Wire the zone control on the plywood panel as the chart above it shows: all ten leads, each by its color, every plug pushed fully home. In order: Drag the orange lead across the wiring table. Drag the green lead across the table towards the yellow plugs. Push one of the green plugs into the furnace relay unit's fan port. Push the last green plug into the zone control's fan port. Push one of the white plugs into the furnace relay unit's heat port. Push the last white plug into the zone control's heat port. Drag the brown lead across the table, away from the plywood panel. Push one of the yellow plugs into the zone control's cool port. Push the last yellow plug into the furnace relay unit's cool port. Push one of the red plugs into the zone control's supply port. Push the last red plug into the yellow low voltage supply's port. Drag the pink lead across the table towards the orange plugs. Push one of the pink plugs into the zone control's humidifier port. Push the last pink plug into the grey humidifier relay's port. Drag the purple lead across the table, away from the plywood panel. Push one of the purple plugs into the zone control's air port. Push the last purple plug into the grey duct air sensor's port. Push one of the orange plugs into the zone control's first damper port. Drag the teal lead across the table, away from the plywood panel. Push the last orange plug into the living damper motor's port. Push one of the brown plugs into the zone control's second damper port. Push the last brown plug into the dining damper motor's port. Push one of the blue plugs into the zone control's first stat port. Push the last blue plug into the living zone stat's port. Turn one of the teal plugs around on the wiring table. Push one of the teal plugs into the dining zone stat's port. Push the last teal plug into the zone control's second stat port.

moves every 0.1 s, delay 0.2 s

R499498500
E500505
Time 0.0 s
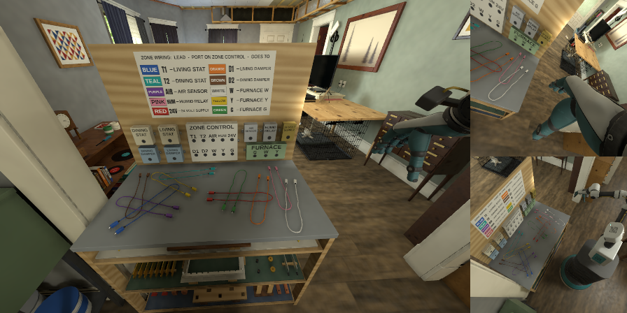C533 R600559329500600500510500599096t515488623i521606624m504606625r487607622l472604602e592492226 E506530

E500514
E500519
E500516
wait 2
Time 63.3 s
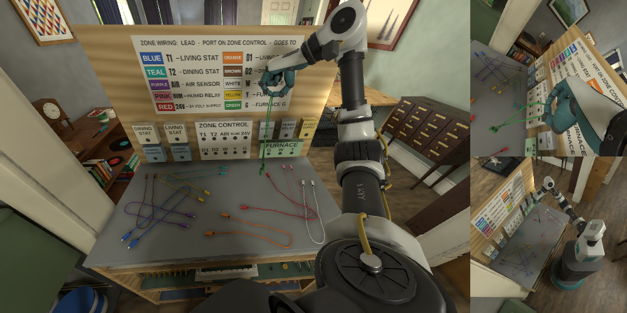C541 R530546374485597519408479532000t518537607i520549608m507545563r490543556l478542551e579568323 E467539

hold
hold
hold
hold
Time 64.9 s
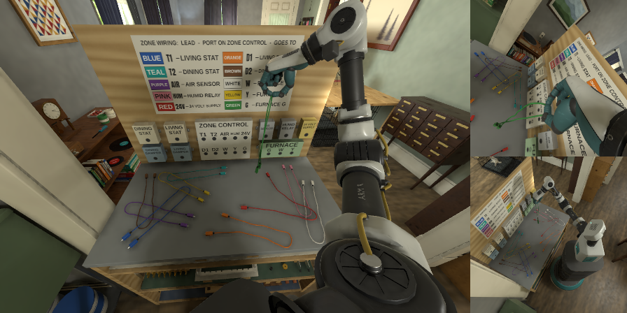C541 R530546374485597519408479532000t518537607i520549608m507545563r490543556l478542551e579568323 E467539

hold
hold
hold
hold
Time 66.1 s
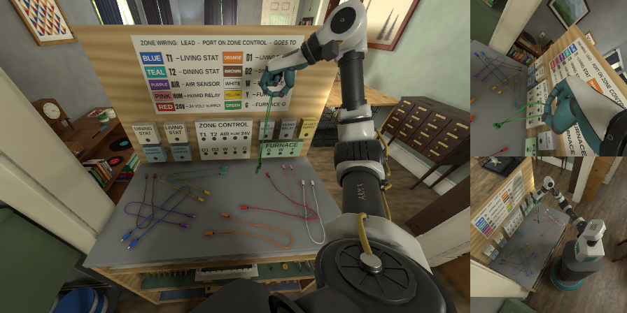C541 R530546374485597519408479532000t518537607i520549608m507545563r490543556l478542551e579568323 E467539

hold
hold
hold
hold
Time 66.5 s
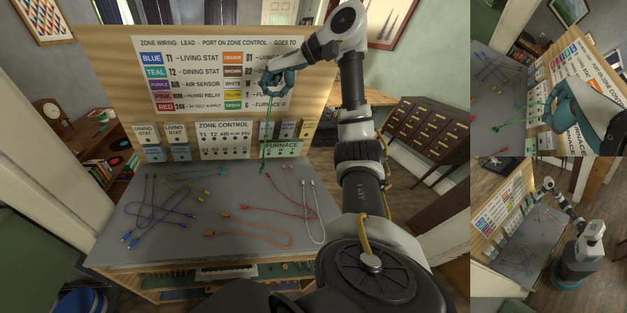C541 R530546374485597519408479532000t518537607i520549608m507545563r490543556l478542551e579568323 E467539

hold
hold
hold
R502508512501495499500
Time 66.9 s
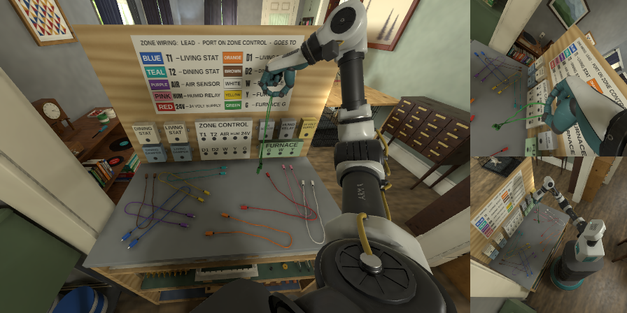C541 R530546374485597519408479532000t518537607i520549608m507545563r490543556l478542551e579568323 E467539

R505520525502491499500
R507533536503487498500
R508539538504486498500
R508544536504486497500
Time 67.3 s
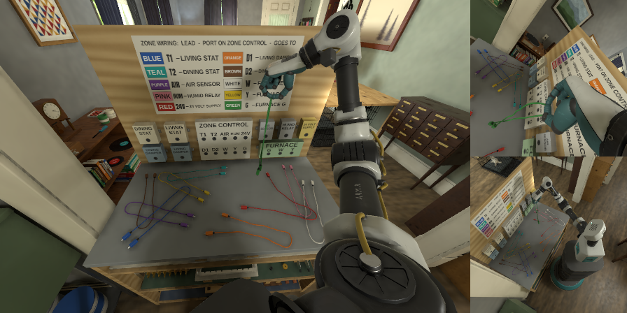C540 R531551380485597520405480525000t518537607i520549608m507545563r490543556l478542551e578569324 E467539

R507546532504486497500
R506548526504485497500t502521486
R504550520505483498500
R497550511505482497500
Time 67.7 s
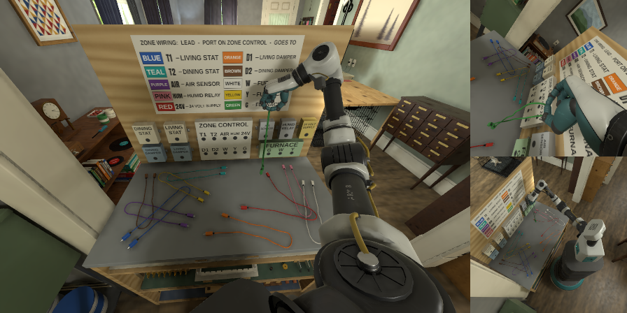C541 R534568393484596521402482506000t518537607i520549608m507545563r490543556l478542551e573572326 E467539

R489548501505482496500
R477545489503482496500
R469542481502484496500
R464539476500486496500
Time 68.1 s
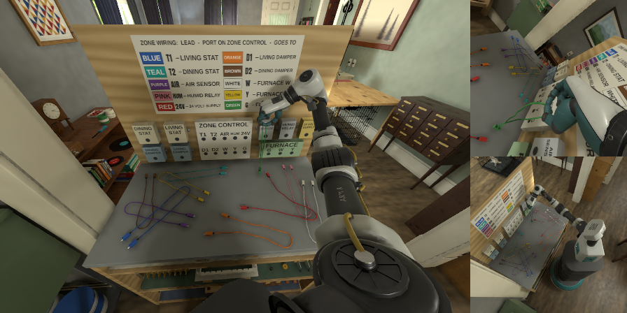C541 R532588398482596522403486482000t518537607i520549608m507545563r490543556l478542551e568577327 E467539

R463538475500487496500
R463538474499488496500
R463538474499489497500
R462538473498490497500
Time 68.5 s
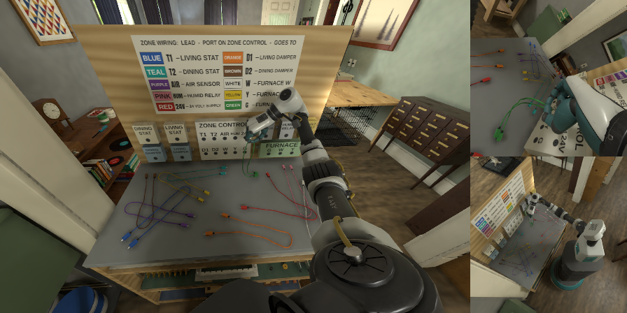C541 R519603390483597520407491464000t518537607i520549608m507545563r490543556l478542551e565588325 E467539

R462538474499491497500
R463537474499493497500
R463538474500494497500
R463538473500495498500
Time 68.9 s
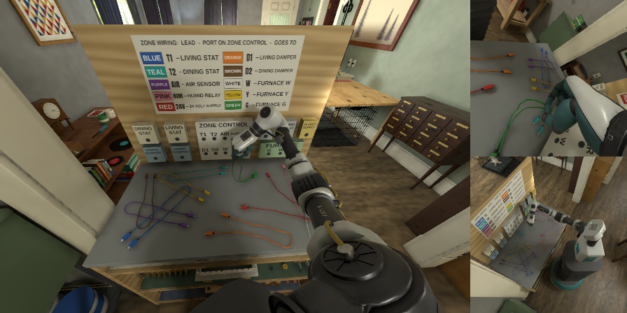C541 R505619380485598516412495452000t518537607i520549608m507545563r490543556l478542551e559598321 E467539

R463538473501496499500
R463538473501497500500
R463537474502498500500
R462538474502498501500
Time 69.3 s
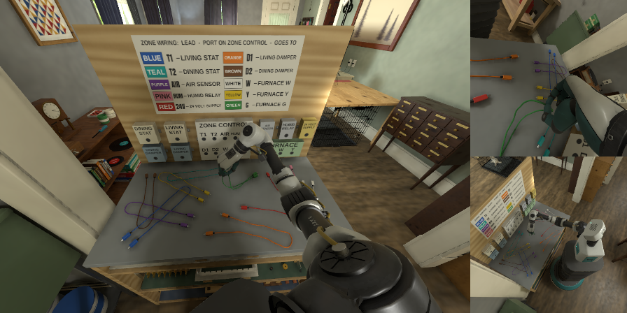C541 R491634371487598516415497447000t518537607i520549608m507545563r490543556l478542551e552609316 E467539

R463538474503499501500
R464537474505499502500
R464537474507500503500
R469534477507500504500
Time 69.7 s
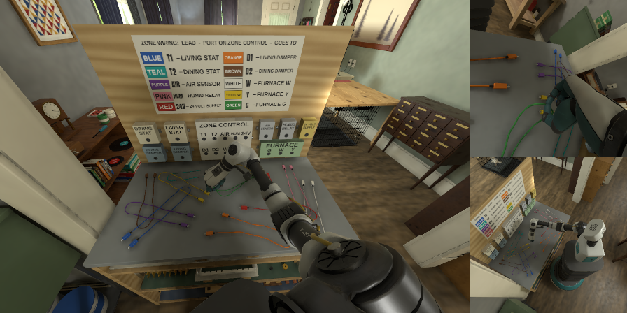C541 R477649362486597518416499445000t518537607i520549608m507545563r490543556l478542551e544619308 E467539

R477531482506500503500
R488526489
R496522495
R500513498
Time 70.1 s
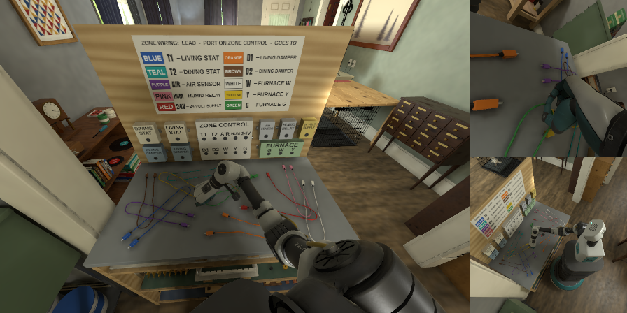C540 R466662354483595526417500445000t518537607i520549608m507545563r490543556l478542551e539627298 E467539

R500505499
hold
hold
Rt502518488i504485487m500500501l500500501
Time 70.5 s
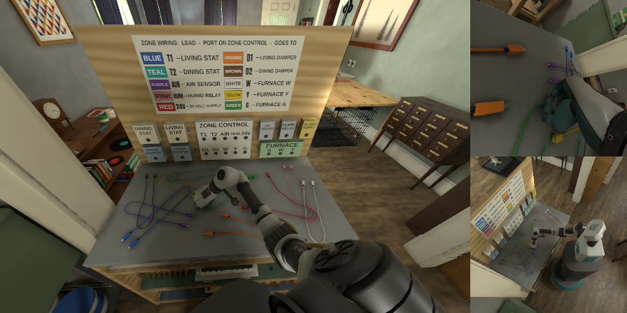C541 R466667354482595527417500445000t518537607i520549608m507545563r490543556l478542551e538629296 E467539

Rt500507496i501499495m500498503r500498503l500500503
Rt499492500i498517500m500500506r500498507l501498506
Rt498486500i497521499m500499506r500499505l501498505
R500496499t499484501i497520501m500500506r500500503l500499503
R501492498t499490501i498509500m500500506r500500502l500500502
R501484497t500497499i500502500r500500502
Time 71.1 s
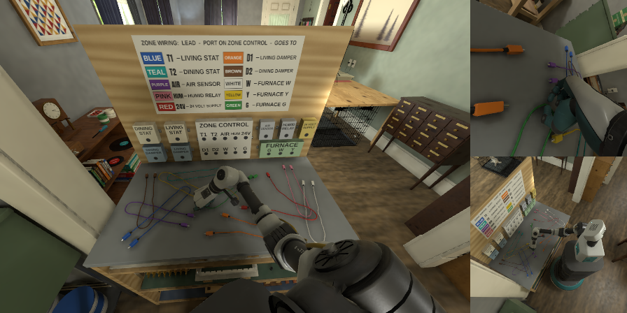C541 R466667354482595527417500445007t517531607i518563607m507544568r490541562l479540556e538629296 E467539

R502477496r500500502l500500502
R502466494r500500502
R503461493
R502469495l501499501
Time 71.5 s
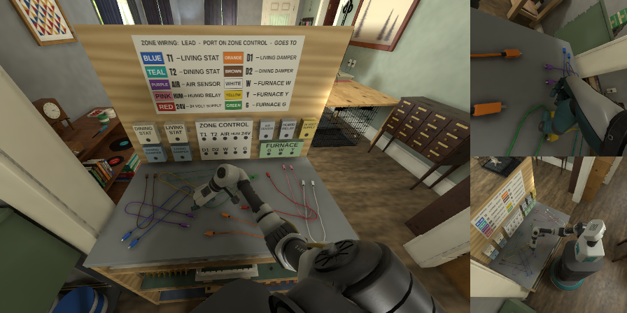C541 R466663353482595527416500445021t517522606i517572607m507544574r490541564l478540558e539628297 E467539

Rr500499501
hold
hold
hold
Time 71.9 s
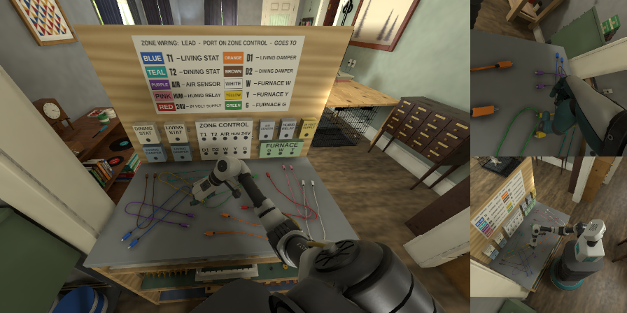C540 R467652352482595527417500445020t517522606i517572607m507544574r490540566l479539560e541627298 E467539

hold
Rt500498504i499504506
Rt501489514i498514515
Rt501477517i498526516
Rt500471511i499527508
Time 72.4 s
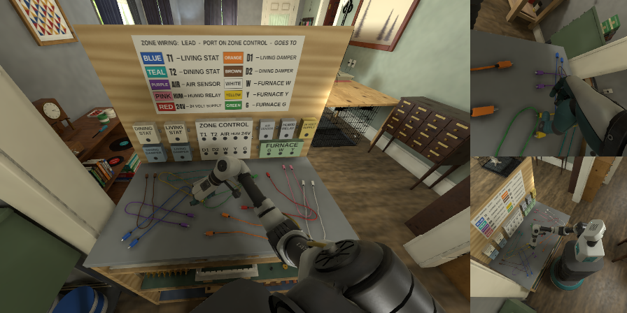C541 R467652352482595527417500445023t517521609i516575612m507544574r490540566l479539560e540627298 E467539

Rt500477503i501516501
Rt498489500i501506499
Rt498496499
hold
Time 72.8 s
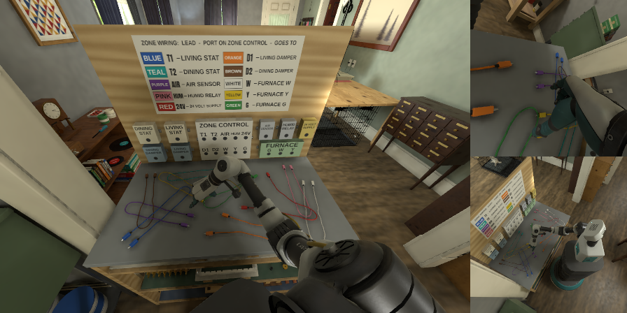C541 R467652352482595527417500445069t518490624i515605624m507544574r490540566l479539560e540627298 E467539

R501498498t499510501i500495501
R509497496499498499500t499517501i500489501
R519496493497497497500i500486501
R531495490495495495500t500512500i500487500
R540494487494494494500t500514500i500487500
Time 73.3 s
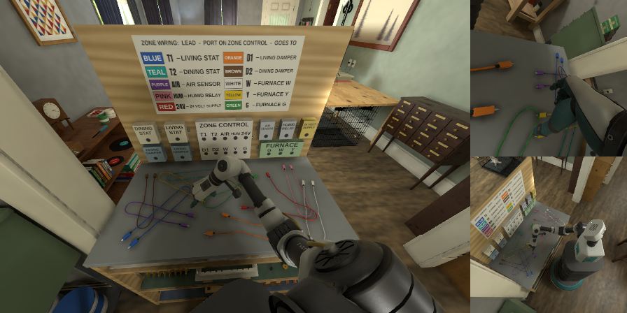C541 R468652352482595526417500444058t515498624i515599625m507544574r490540566l479539560e541627298 E467539

R546493485493493493500t500515500i500488500
R547492484493493492500t500513500i500488500
R543492485493493492500t500509500i500488500
R535492487494494494500t500505499i500492499m500500499r500500499l500500499
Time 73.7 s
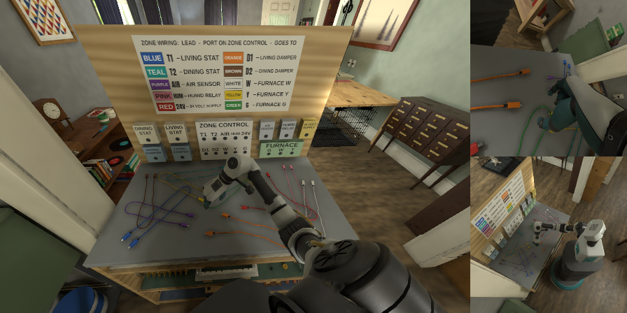C541 R482651347487598518421501438032t515515624i515581625m507544574r490540566l479539560e551625300 E467539

R522495491496496496500t500501500i500497500m499500500r500501500l500500499
Rt501506499i501492499m500500499r500500499
Rt501518495i502481495m500500497r500500498l500501498
Rt500504499i500496499m500499500r499500500l500500501
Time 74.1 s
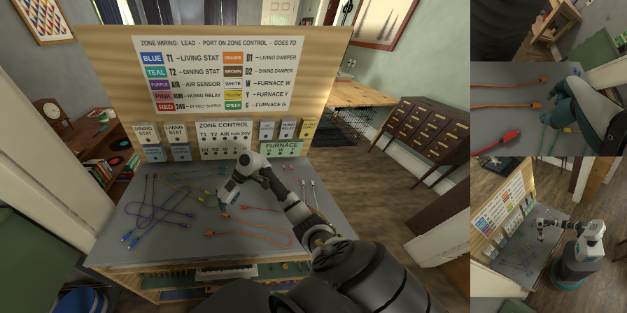C541 R496648342494599510426503432018t515524624i515570625m506544574r490540566l479539559e561621300 E467539

Rt500493502i499508502m500500502r500500501
Rt499489503
hold
R500499500
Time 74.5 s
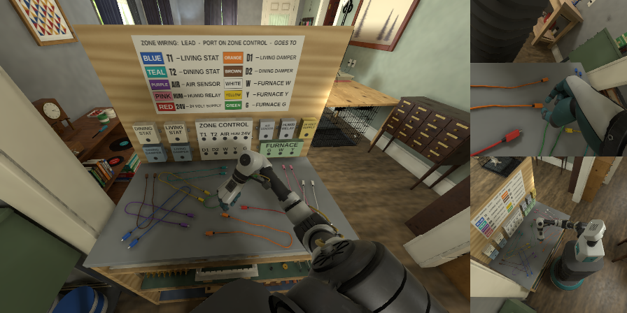C541 R497648342495599510427503432008t515530623i516563624m506543574r490540565l479539559e561621300 E467539

hold
hold
hold
R499499499
hold
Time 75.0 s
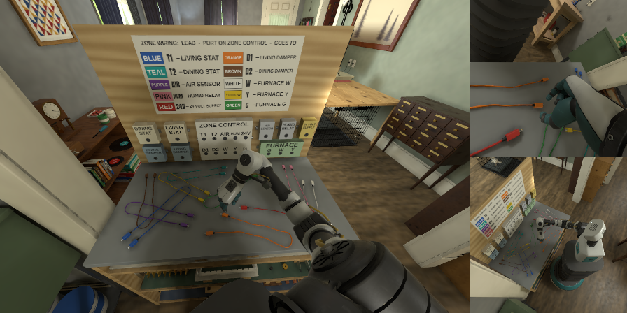C541 R497649342495599510427503432017t515524624i515569625m506544575r490540566l479539560e561621300 E467539

R499500499e500494497
Re500489495
Re499484493
R500499498e499484493
Re499485494
Re499487496
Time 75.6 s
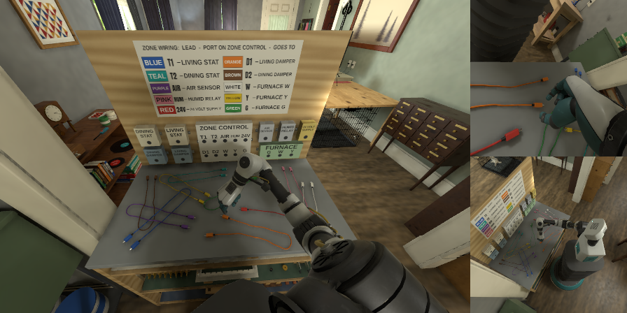C540 R496653343495599510427503432017t515524624i515569625m506544575r490540566l479539560e560622299 E467539

R499499499
hold
hold
hold
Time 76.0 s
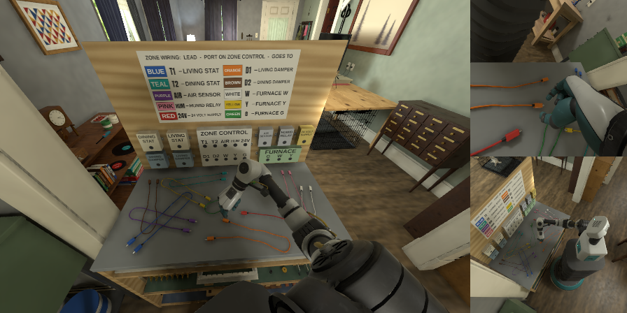C540 R496659343495599510427503432017t515524624i515569625m506544575r490540566l479539560e559624298 E467539

hold
R500498499
hold
B500500503
B500500510
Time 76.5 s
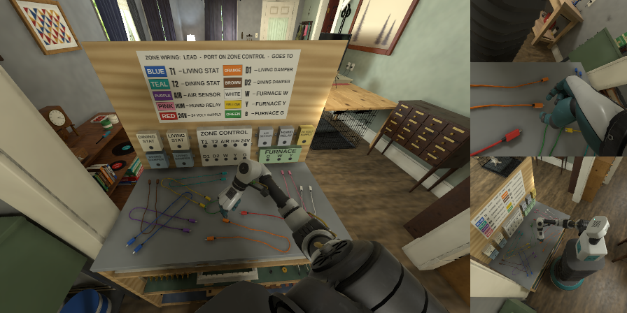C540 R496659343495599510427503432017t515524624i515569625m506544575r490540566l479539560e559624298 E467539

B500500520
B500500531
B500500542
B500500552
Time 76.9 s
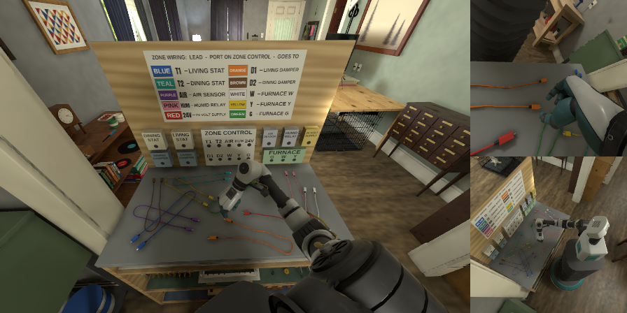C540 R496659343495599510427503432017t515524624i515569625m506544575r490540566l479539560e560624298 E467539

B500500561
B500500567
B500500573
B500500578
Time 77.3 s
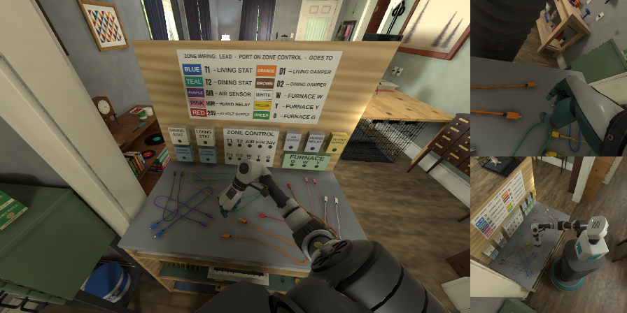C540 R496659343495599510427503432017t515524624i515569625m506544575r490540566l479539560e561624297 E467539

B500500582
B500500584
B500500584
B500500584
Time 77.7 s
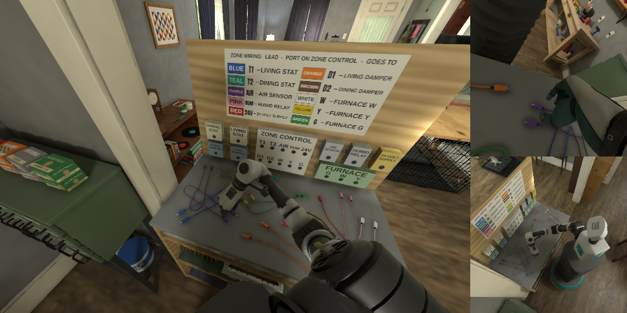C540 R496659343495599510427503432017t515524624i515569625m506544575r490540566l479539560e561624296 E467539

B500500580
B500500577
B500500570
B500500563
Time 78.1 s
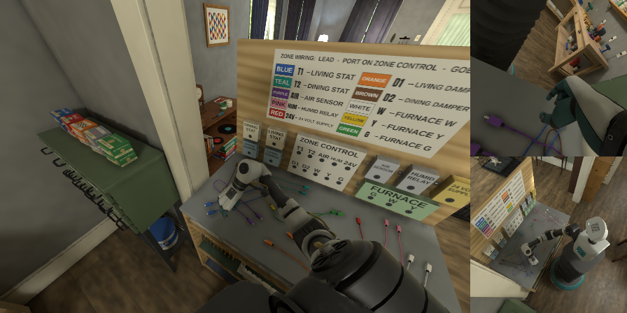C540 R496659343495599510427503432017t515524624i515569625m506544575r490540566l479539560e561624296 E467539

B500500555
B500500545
B500500536
B500500524
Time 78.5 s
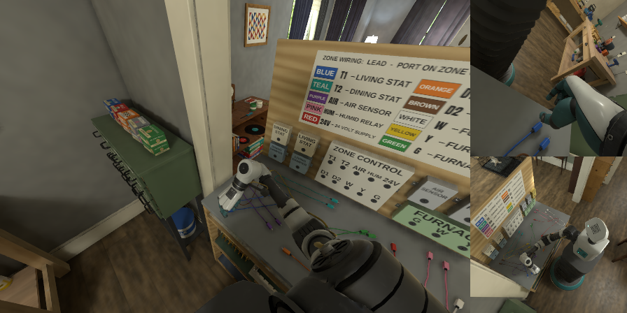C540 R496659343495599510427503432017t515524624i515569625m506544575r490540566l479539560e560624297 E467539

B500500514
hold
hold
hold
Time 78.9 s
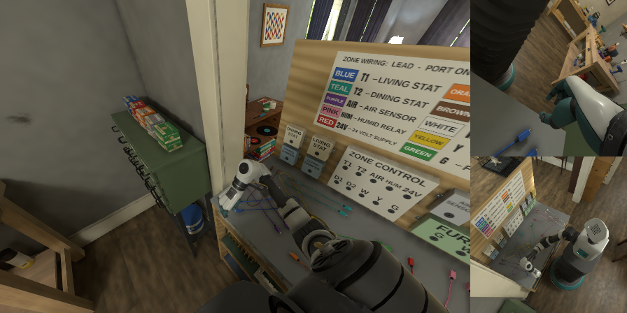C540 R496659343495599510427503432017t515524624i515569625m506544575r490540566l479539560e559624298 E467539

B500500500 E491500
E469500
E436500
E402500
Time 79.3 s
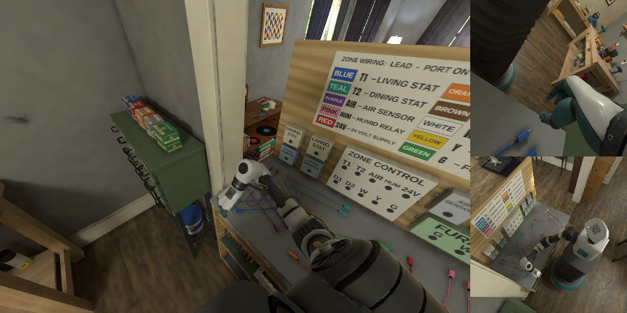C540 R494659343495599510428503431017t515524624i515569625m506544575r490540566l479539560e558624299 E466539

E377500
E366500
E372500
E393500
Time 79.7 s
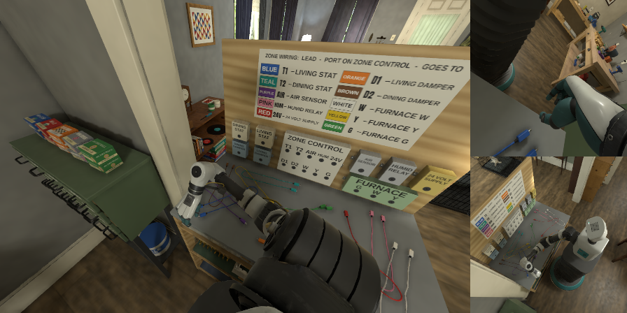C540 R450659332491599507460503409017t515524624i515569625m506544575r490540566l479539560e526624315 E443539

E428500
hold
hold
hold
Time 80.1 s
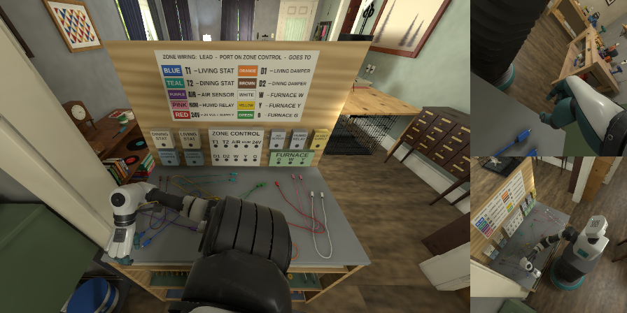C540 R411659300489599503502503400017t515524624i515569625m506544575r490540566l479539560e486624317 E419539

hold
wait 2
R513501510501498498500
R526504521502497495500
R539505532502496493500
